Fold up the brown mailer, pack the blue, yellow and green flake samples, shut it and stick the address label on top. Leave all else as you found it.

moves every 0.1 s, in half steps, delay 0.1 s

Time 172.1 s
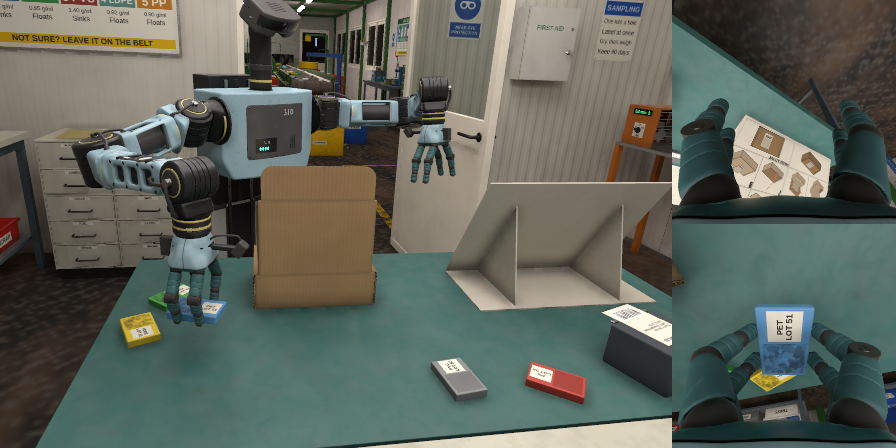C520 R447601425499600499490499401049t519468631i519533631m481533631r481467631e390551476 L570571557510599490569500572111t519566631i519434631m481434631r481566631e562540635

hold
R499498504501500499500
R500498503
hold
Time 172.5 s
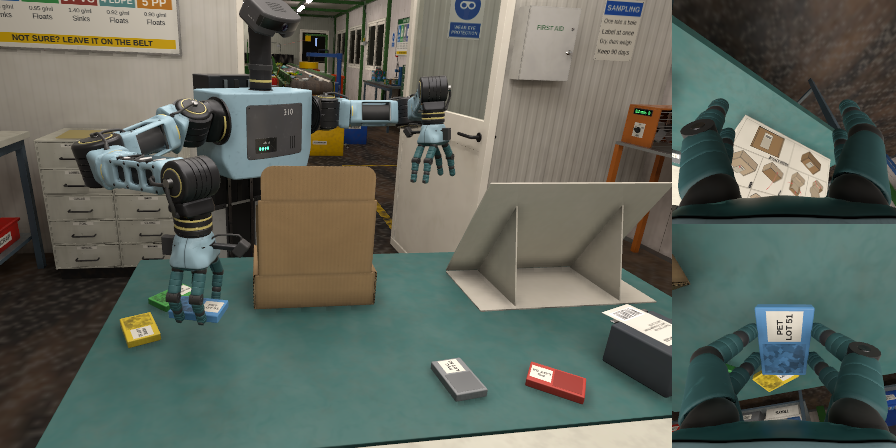C520 R447601425500600500490500401049t519468631i519533631m481533631r481467631e389551476 L570571557510599490569500572111t519566631i519434631m481434631r481566631e562540635

hold
hold
L499500501
R500498500
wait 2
R500498503
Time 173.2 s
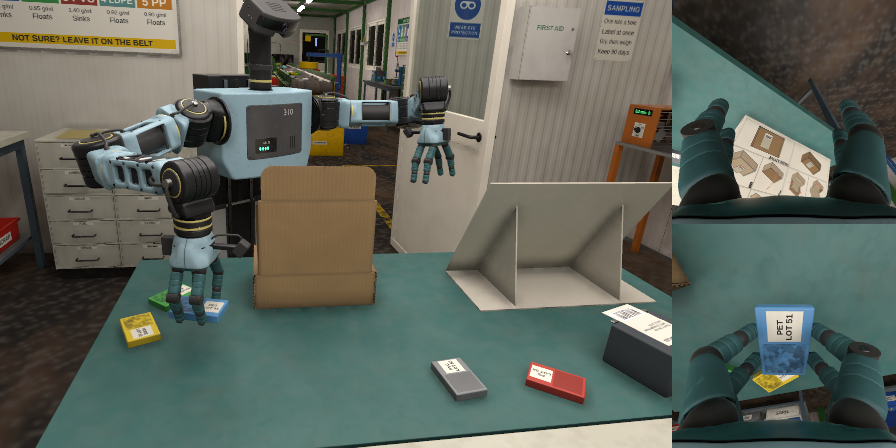C520 R447601425500600500490500401049t519468631i519533631m481533631r481467631e390551476 L570571557510599490569500572111t519566631i519434631m481434631r481566631e562540635

hold
hold
B499500496
B496498485
B492497468
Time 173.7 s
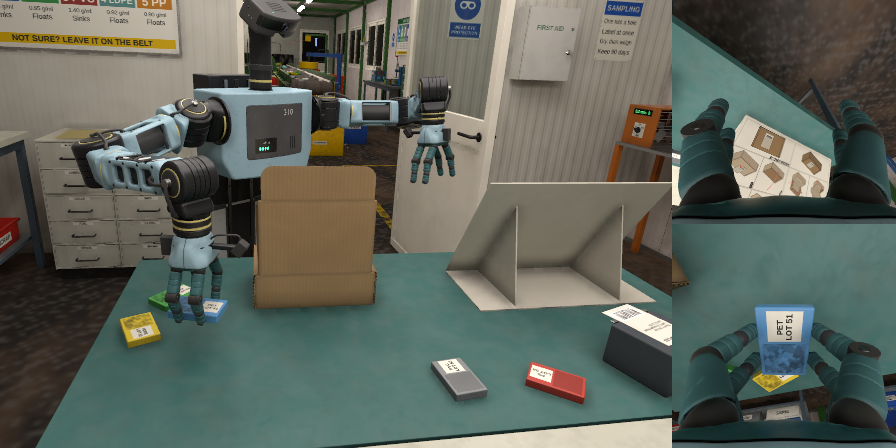C520 R446601425500600500489500401049t519468631i519533631m481533631r481467631e389551476 L570571556510599490570500572111t519566631i519434631m481434631r481566631e562540635

B487496452
R493500501 B484495439
B482494431
B481494428
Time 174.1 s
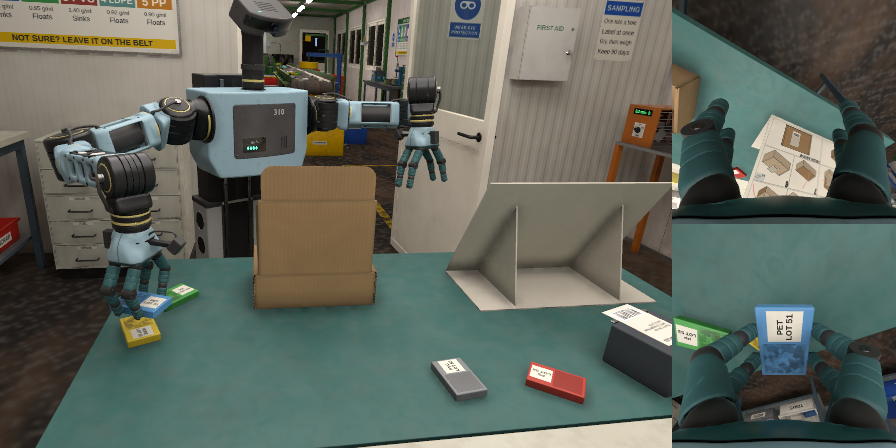C520 R421601428500600500477500403049t519468631i519533631m481533631r481467631e370551486 L560571543508599489578500563111t519566631i519434631m481434631r481566631e562540622

B481494430
B483495437
B486496447
B490497462
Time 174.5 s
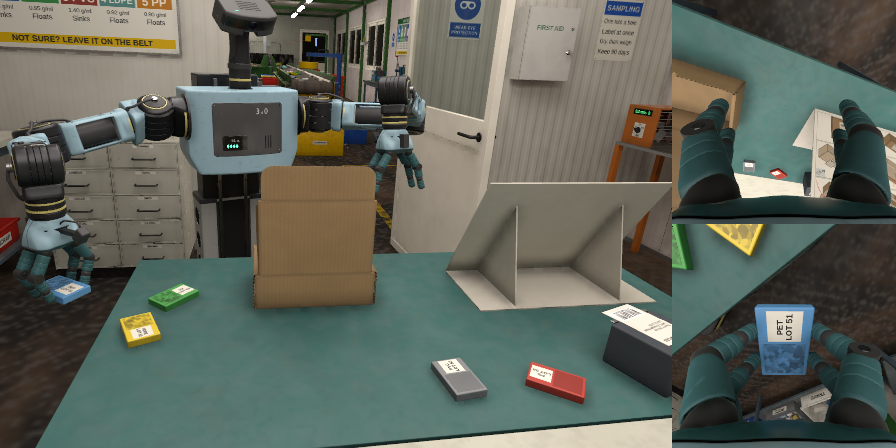C520 R378601440500600500457500410049t519468631i519533631m481533631r481467631e344551505 L538571522506599488589500545111t519566631i519434631m481434631r481566631e558540601

B495498479
hold
hold
hold
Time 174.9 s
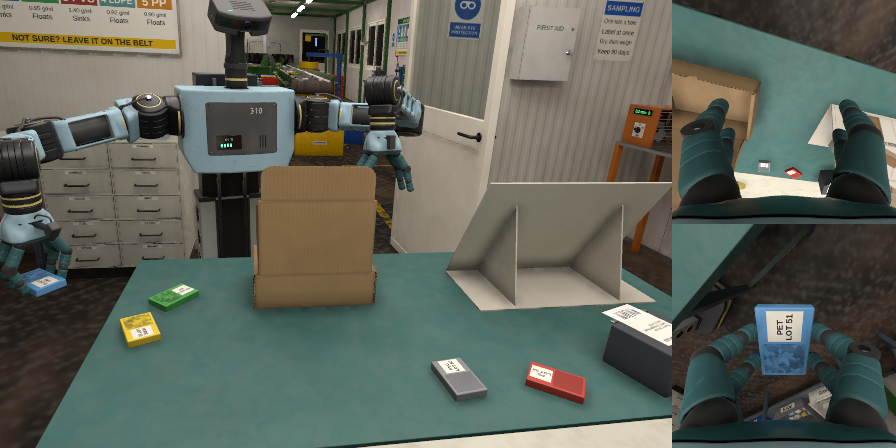C520 R368601445500600500452500412049t519468631i519533631m481533631r481467631e335551514 L532571518505599487592500540111t519566631i519434631m481434631r481566631e555540593

hold
hold
hold
hold
